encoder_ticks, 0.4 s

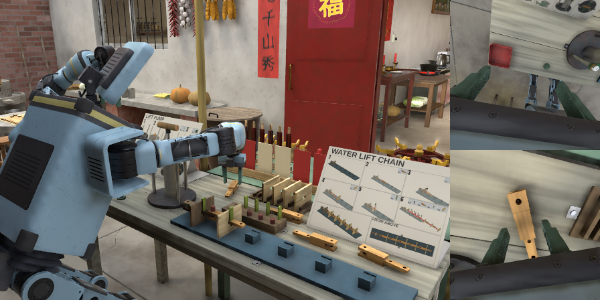R joints 125 25 -104 64 98 -79 14, 649 -202 35, 0 0 -100, 41 -91 0, 55. L joints 162 54 -85 109 -54 115 -116, 389 270 368, 0 0 -100, 0 -100 0, 110. Torso joints 320. Base. Camera -575 -1212 648, 73 62 -29, 65 -76 -2
3474,2332,865,2780,3158,1146,2208,55,3886,2660,1081,3283,1434,3358,730,110,320,0,0,2048

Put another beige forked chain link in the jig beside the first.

3444,2327,864,2767,3141,1170,2204,55,3886,2660,1082,3283,1434,3358,730,110,320,0,0,2048
